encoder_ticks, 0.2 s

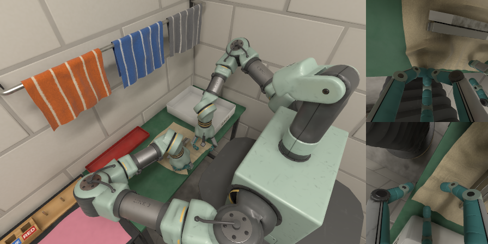R joints 105 32 -128 130 -117 69 -103, 354 -153 848, -4 0 -100, 100 0 -4, 60, tips 0 -38 147, 33 19 147, -33 19 146. L joints 82 24 -99 123 -127 82 26, 354 2 854, -5 -25 -97, 63 -76 17, 0, tips 0 8 143, 6 -3 143, -4 -2 143. Torso joints 347. Base. Camera 49 362 1625, 45 -53 -72, -78 -62 -3
3238,2407,588,3525,719,2834,871,60,0,-38,147,33,19,147,-33,19,146,2982,2321,925,3452,608,2984,2340,0,0,8,143,6,-3,143,-4,-2,143,347,0,0,2048

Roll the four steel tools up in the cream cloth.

3234,2408,586,3534,708,2834,883,61,0,-38,146,33,19,146,-33,19,147,2982,2321,925,3452,608,2984,2340,33,0,-16,126,-24,14,114,25,15,114,347,0,0,2048
